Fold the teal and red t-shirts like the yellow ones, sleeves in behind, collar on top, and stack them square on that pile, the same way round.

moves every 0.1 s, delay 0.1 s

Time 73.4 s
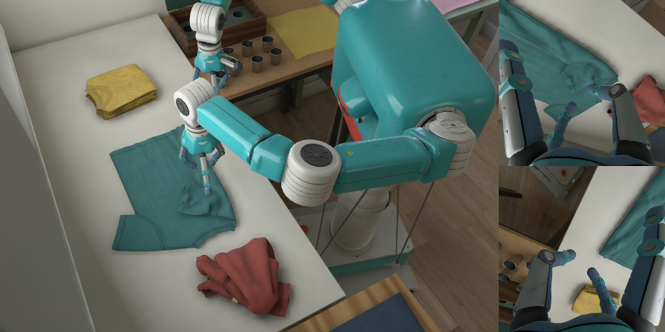C552 R479713496500600500401500488029t500479623i596500608m500521623r404500608e512645560 L471715430500600500599500511029t500521623i597500608m500479623r404500609e523661379

B504465428
B505462433
B506459449
B506456462
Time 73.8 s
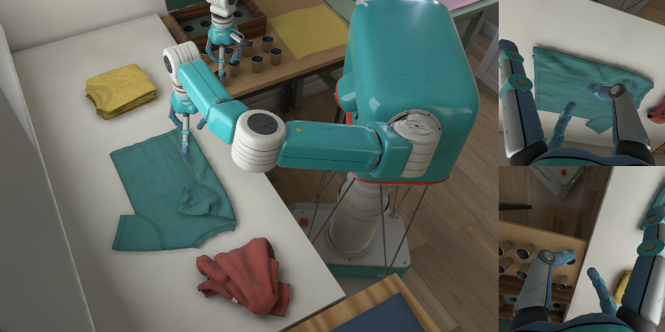C552 R487713523500600500401500513029t500479623i596500608m500521623r404500608e535645576 L464716461500600500599500487029t500521623i597500608m500479623r404500609e501661398

L500499498 B505454470
R500499500 B504452478
B503450481
B503449484
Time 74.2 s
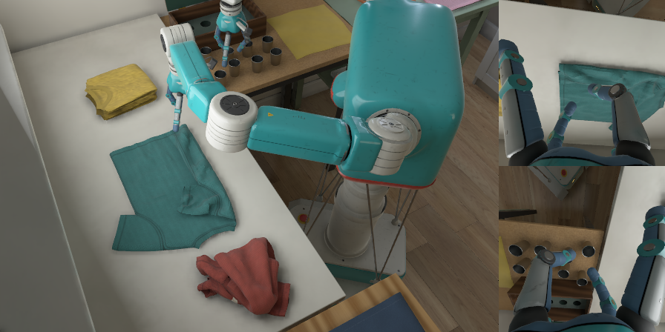C552 R492713534500600500403500524029t500479623i596500608m500521623r404500608e546645582 L461716475500600500597500475029t500521623i597500608m500479623r404500609e491661409

B503448490
R500499500 B502447499
hold
L502498497
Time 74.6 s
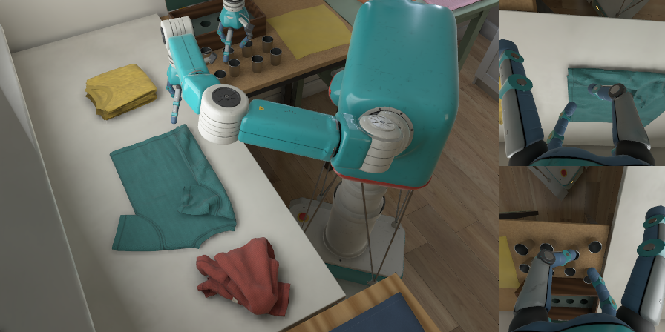C552 R492713536500600500403500525029t500479623i596500608m500521623r404500608e547645583 L460716477500600500597500474029t500521623i597500608m500479623r404500609e490661410

hold
hold
hold
hold
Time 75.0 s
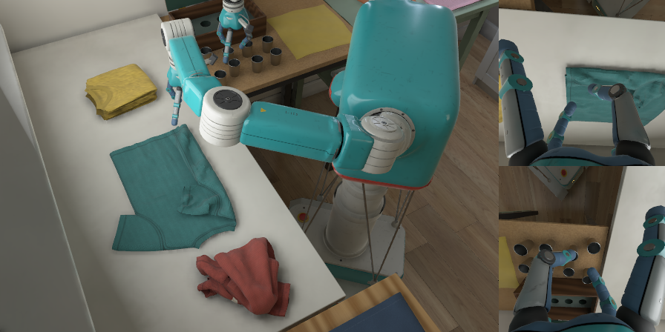C552 R492713537500600500404500527029t500479623i596500608m500521623r404500608e548645583 L461716478500600500596500473029t500521623i597500608m500479623r404500609e489661411

hold
hold
hold
hold
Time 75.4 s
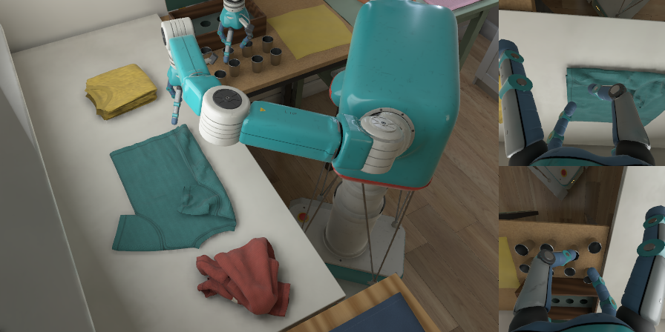C552 R493713537500600500404500527029t500479623i596500608m500521623r404500608e548645583 L461716478500600500596500473029t500521623i597500608m500479623r404500609e489661411

B501500503
B506500512
B514501523
R500499500 L500499500 B521501541
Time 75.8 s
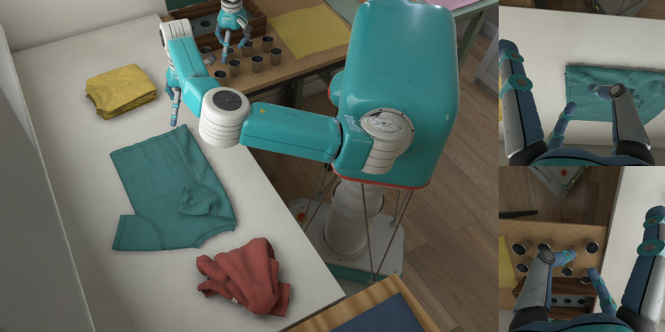C552 R489713536500600500403500526029t500479623i596500608m500521623r404500608e544645583 L458715477500600500597500474029t500521623i597500608m500479623r404500609e487661411

L499500498 B527503565
R499499496 L499499496 B532505575
R498499498 B535508576
R499499500 L500499500 B537510571
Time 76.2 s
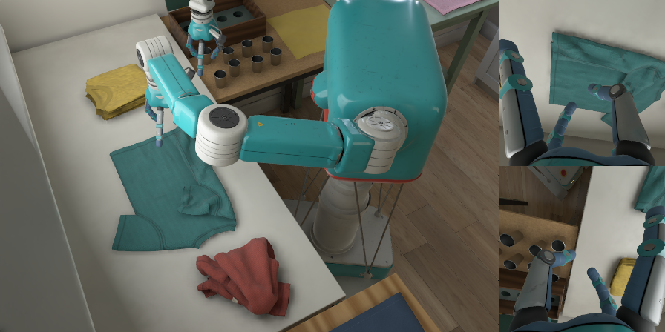C552 R463713516500600500400500503029t500479623i596500608m500521623r404500608e506645573 L446716451500600500600500496029t500521623i597500608m500479623r404500609e489661393

L500499499 B538513558
B537515543
L500499502 B533517535
B527519527
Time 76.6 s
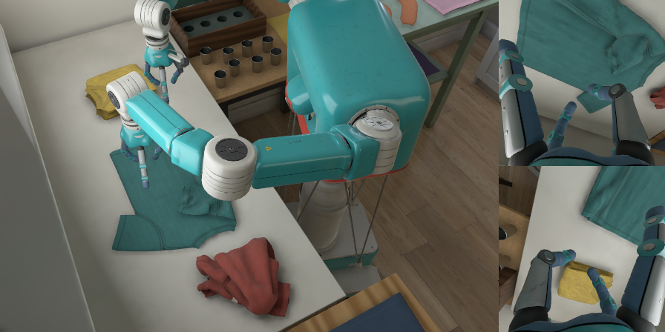C552 R439713490500600500402500481029t500479623i596500608m500521623r404500608e468645556 L437716424500600500598500518029t500521623i597500608m500479623r404500609e491661376

R502498500 B519521516
L502497501 B511522502
R503497503 B504524487
L502497502
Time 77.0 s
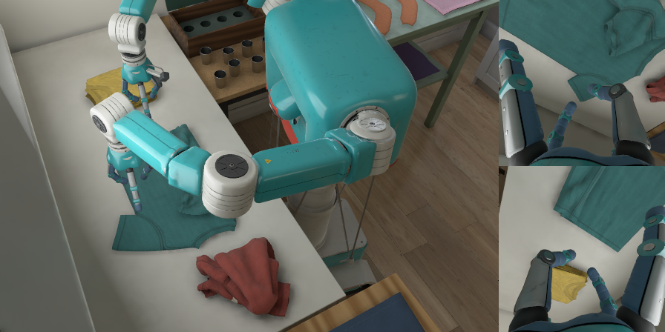C552 R431713481500600500403500475029t500479623i596500608m500521623r404500608e456645549 L432716414500600500597500525029t500521623i597500608m500479623r404500609e491661370

hold
hold
hold
hold
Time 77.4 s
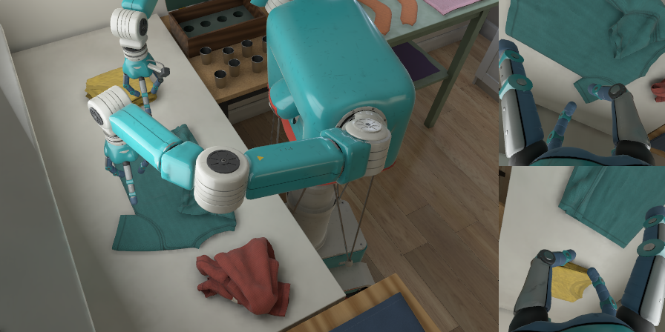C552 R432713484500600500403500477029t500479623i596500608m500521623r404500608e458645551 L431716417500600500598500522029t500521623i597500608m500479623r404500609e488661372

hold
hold
R498503497500499500500 L500502497500501500500 B500500500
R494507493500498500500 L498506494500502500500
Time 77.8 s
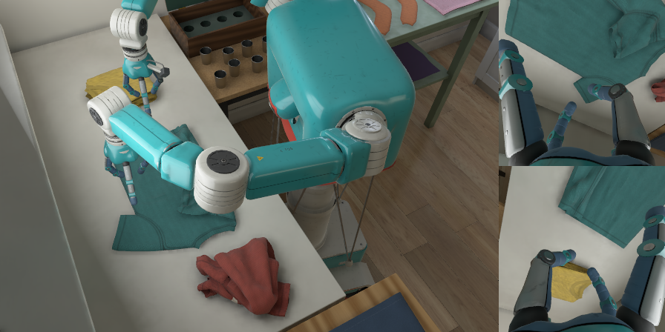C552 R431714484500600500403500478029t500479623i596500608m500521623r404500608e457645551 L431716418500600500598500521029t500521623i597500608m500479623r404500609e487662372

R490511491500498500500 L495511491500502500500
R492510488500497500500 L499510488500502500500
R492511486500496501500 L499509487500503501500
R488515486500496500500 L495514488500504500500
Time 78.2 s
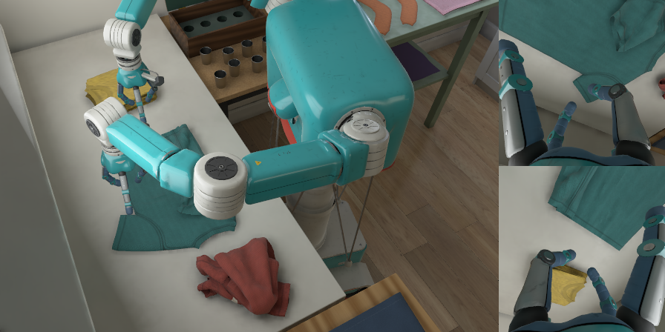C552 R427719479500600500404500473029t500479623i596500608m500521623r404500608e455650545 L429721412500600500598500518029t500521623i597500608m500479623r404500609e488665370

R486517486500496500500 L493516488500504500500
R487517486500496501500 L495515488500504500500
R487516486500496501500 L495514487500504500500
R486517486500497500500 L494516487500504500500
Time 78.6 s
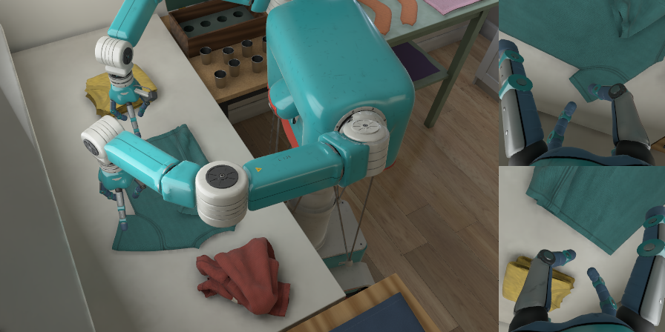C552 R420727472500600500406500467029t500479623i596500608m500521623r404500608e452657536 L427728407500600500599500512029t500521623i597500608m500479623r404500609e488669369

R485518486500497500500 L493517487500504500500
R486517485500496500500 L494515486500504500500
R488516486500496501500 L495514487499504501500
R489515487500496501500 L495514488499504501500
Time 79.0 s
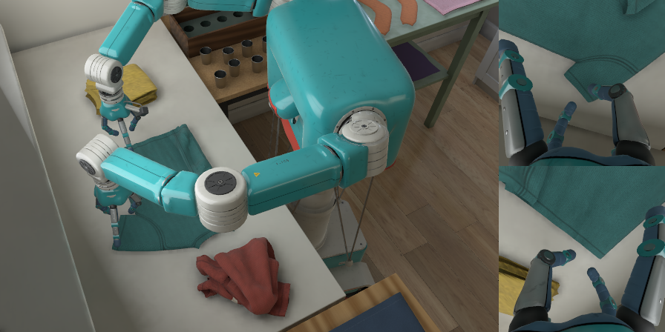C552 R414736466500600500408500462029t500479623i596500608m500521623r404500608e452665526 L423736401500600500600500506029t500521623i597500608m500479623r404500609e488674369

R489514488500497500500 L496512489500503500500
R490512489500497500500 L497511490500503500500
R492510490 L497509492
R493508492500498501500 L498507493500502500500
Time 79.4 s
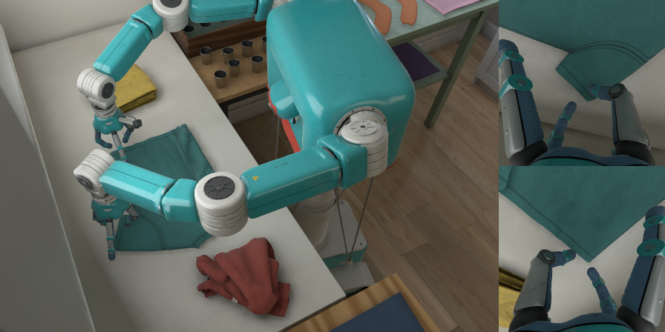C552 R409742461500600500409501458029t500479623i596500608m500521623r404500608e453672517 L421742396500600500600500501029t500521623i597500608m500479623r404500609e488677369

L499503496
R500500499
hold
hold
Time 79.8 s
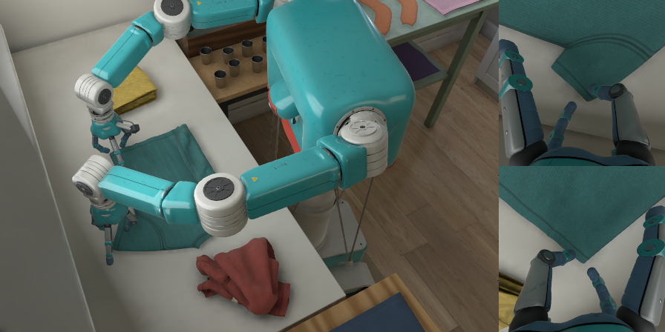C552 R408743460500600500410500456029t500479623i596500608m500521623r404500608e453674515 L421743395500600500600500500029t500521623i597500608m500479623r404500609e488678369

R500501500 L501501500
R499504499 L500504500
R499507498 L500507500
R499508498 L500509500
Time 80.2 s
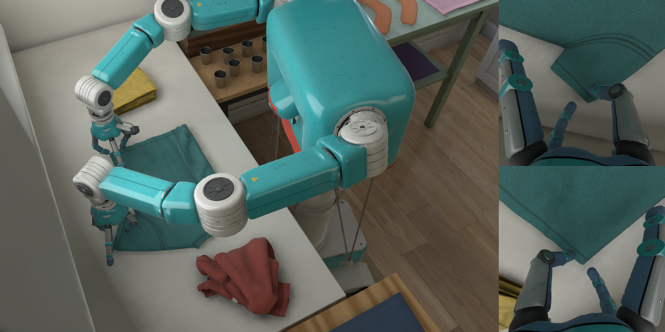C552 R407745459500600500410500456029t500479623i596500608m500521623r404500608e453676514 L421745395500600500600500500029t500521623i597500608m500479623r404500609e488679370

R499509499 L501510501
R499509498 L501509501
R499507498 L501507500
R500505499 L500505500
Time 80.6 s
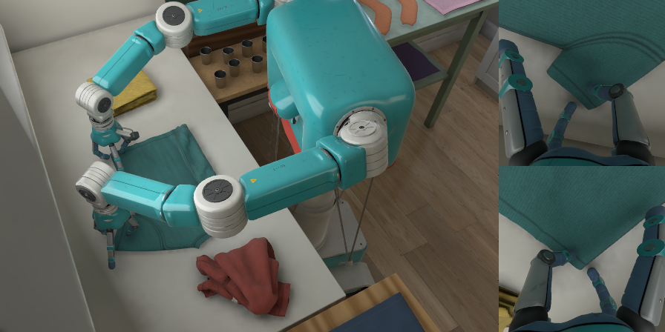C552 R406750458500600500410500457029t500479623i596500608m500521623r404500608e454679511 L421750395500600500600500500029t500521623i597500608m500479623r404500609e488682371

L500502500
hold
R500501500
hold
